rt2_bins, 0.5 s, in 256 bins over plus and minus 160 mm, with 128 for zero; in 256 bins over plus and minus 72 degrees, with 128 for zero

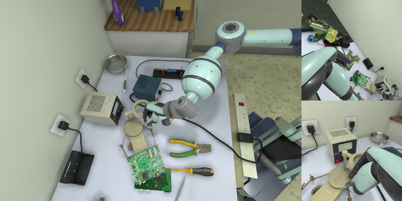R 651 -508 135, 50 2 -86, 4 -100 0, 3, tips 15 33 125, 16 59 125, 6 44 75, -10 41 66. L 544 55 363, 1 -96 -29, -96 -9 28, 96, tips 15 12 123, 21 -106 124, 4 -106 125, -13 -107 122. Camera 717 -281 734, -20 -44 -87, -81 58 -10

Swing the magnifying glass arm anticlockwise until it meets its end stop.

0 102 86 128 128 128 128 243 128 128 128 128 129 128 128 128 128 128 128 128 128 128 128 128 128 128 0 128 128 128 128 128 128 128 128 128 128 128 128
